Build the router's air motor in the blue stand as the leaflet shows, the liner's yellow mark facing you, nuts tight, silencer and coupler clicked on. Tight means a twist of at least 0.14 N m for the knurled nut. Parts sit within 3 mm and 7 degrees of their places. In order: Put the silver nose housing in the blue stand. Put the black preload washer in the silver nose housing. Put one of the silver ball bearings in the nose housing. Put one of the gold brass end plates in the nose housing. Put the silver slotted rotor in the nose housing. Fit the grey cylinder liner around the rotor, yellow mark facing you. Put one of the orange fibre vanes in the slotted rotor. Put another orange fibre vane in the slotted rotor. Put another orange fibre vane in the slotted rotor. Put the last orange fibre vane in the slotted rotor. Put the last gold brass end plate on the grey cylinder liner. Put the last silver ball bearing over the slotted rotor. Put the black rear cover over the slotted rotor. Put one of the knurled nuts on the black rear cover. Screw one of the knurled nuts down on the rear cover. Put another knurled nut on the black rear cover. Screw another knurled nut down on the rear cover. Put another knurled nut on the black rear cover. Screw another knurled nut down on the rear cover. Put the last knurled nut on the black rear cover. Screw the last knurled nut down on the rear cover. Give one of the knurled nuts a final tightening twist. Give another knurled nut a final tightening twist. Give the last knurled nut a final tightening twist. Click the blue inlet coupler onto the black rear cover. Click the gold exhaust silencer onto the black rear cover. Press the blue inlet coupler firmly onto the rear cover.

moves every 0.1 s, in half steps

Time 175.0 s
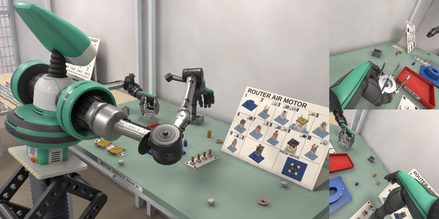C520 R533630598505599513538486591096t515488623i521606624m504606625r487607622l472604602e500619495 L482668690510562422401500487034t513488624i514423625m506455563r490457556l478459551e383638680

Le491470515
hold
hold
hold
hold
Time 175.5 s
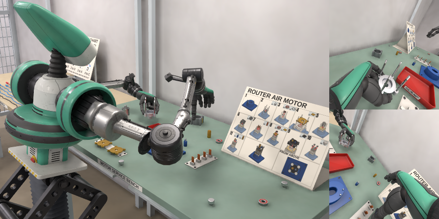C520 R533630598505599513538486591096t515488623i521606624m504606625r487607622l472604602e500619495 L482668691510562422401499487034t513488624i514423625m506455563r490457556l478459551e382635681

R507520497504484499500 L502482488500498500500e484490507
R511542494509466498500 L505464474500496500500t504474496i504526494
R514554489515450499500 L510462449502490500500
R516558489518440499500 L516468419502484500500
R518558491520440500500 L518474398500476500500
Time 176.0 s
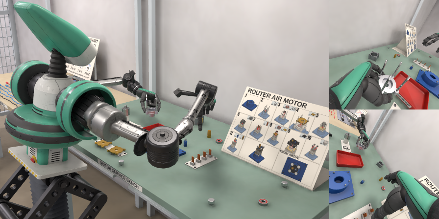C520 R536641597501597524505476597096t515488623i521606624m504606625r487607622l472604602e498621491 L484661679516562423402499480034t513488624i516423626m506455563r490457556l478459551e374633684

R518556493518444501500 L521476390500472500500t503472495i502527493
R513546494514458501500 L522480388500470500500e468476510
R509534498508472502500 L521482390498470498500e486470510
R505520497502486500500 L517484393498470498500e501476506
L515486399498472500500e518496499
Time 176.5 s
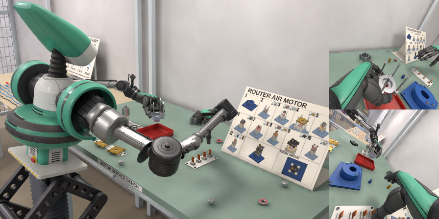C520 R540652596490594533473466590096t515488623i521606624m504606625r487607622l472604602e499631498 L490656650536562431411500454034t514488624i514423625m506455563r490457556l478459551e367628686

R498500500500500500500 L518490398500472500500t504473495i504526493e534528490
L521494392500470500500e553554478
L523492390500468498500e570564467
L522494394498472498500e577558458
L520500406498476498500e576550454
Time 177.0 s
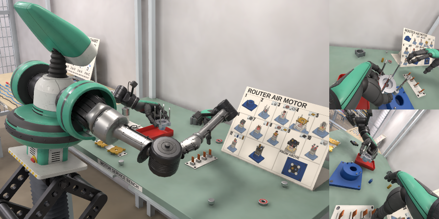C520 R539652596490594533473466590096t515488623i521606624m504606625r487607622l472604602e499631498 L496654621553562442426500433034t514488624i516423625m506455563r490457556l478459551e382640679

L517508422500482500500e566540456
L511514441500490500500e546530464
L506522469500496500500e521520478
L502526490500498500500e502514488
L498514498
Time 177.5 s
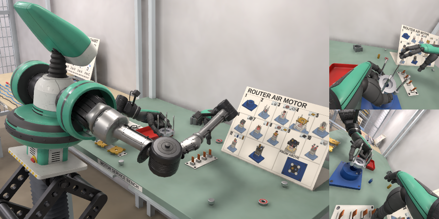C520 R539652596490594533473466590096t515488623i521606624m504606625r487607622l472604602e499631498 L499659608558561447433500426034t514488624i516423625m506455563r490457556l478459551e392648671

hold
hold
hold
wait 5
L498504500498498500500t504472495
L494508499496496499500
